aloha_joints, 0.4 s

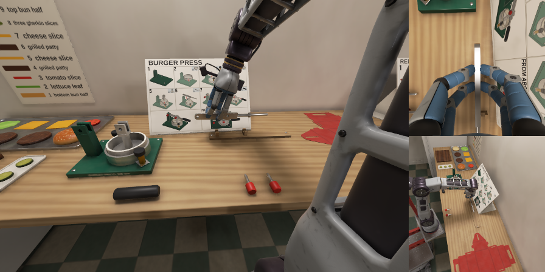R joints 15 2 104 20 75 -4, 751 -35 101, 9 31 -95, 96 -29 0, 3, tips 18 -8 146, 18 11 146, -18 11 146, -18 -9 146. Torso joints 176. Base. Head -21 31. Camera 332 158 291, 80 -31 -51, -36 -93 0
[0.269, 0.028, 1.809, 0.342, 1.314, -0.064, 0.03, 0.018, -0.008, 0.146, 0.018, 0.011, 0.146, -0.018, 0.011, 0.146, -0.018, -0.009, 0.146, 0.176, 0.000, 0.000, 0.000, -0.364, 0.541]

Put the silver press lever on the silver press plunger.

[0.034, -0.003, 1.778, 0.318, 1.301, 0.184, 0.00, 0.018, 0.016, 0.131, 0.018, -0.024, 0.123, -0.018, -0.024, 0.123, -0.018, 0.027, 0.122, 0.176, 0.000, 0.000, 0.000, -0.364, 0.541]
